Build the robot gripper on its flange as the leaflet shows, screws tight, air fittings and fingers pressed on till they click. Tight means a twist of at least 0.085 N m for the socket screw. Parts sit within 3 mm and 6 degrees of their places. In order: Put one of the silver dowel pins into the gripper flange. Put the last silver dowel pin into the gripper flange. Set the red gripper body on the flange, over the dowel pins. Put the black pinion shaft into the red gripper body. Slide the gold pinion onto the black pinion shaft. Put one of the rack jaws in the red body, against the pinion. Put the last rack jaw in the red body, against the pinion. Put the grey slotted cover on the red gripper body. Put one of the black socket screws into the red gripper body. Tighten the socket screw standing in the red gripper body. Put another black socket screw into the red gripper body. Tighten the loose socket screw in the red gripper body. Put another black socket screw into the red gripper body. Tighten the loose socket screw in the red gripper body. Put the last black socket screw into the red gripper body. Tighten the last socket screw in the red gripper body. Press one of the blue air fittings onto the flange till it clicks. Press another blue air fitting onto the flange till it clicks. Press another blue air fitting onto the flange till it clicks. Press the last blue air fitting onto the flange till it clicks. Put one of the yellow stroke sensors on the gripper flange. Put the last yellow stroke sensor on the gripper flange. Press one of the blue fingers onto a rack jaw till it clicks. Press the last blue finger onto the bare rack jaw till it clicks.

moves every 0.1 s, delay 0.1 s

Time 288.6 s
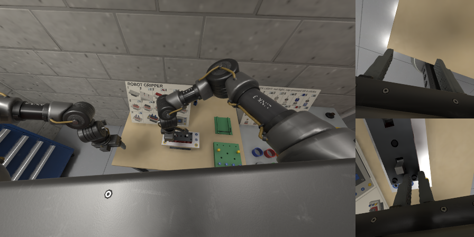C560 R490674318500600500513500401013e539571331 L417665300501600500600499507076e364564296

R500500500500449500500e499498500
R501500500500451500500e502502500
R500500500500468500500
R500500500500487500500
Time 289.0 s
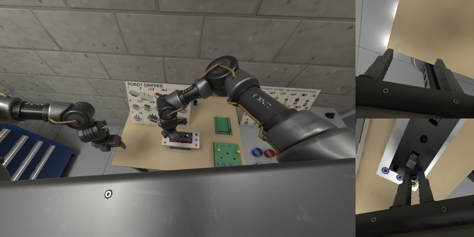C560 R490674318500600500572500430013e539571331 L417665300501600500600499507076e364564296

hold
R500500500500500500500
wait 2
R501500500500500500486
hold
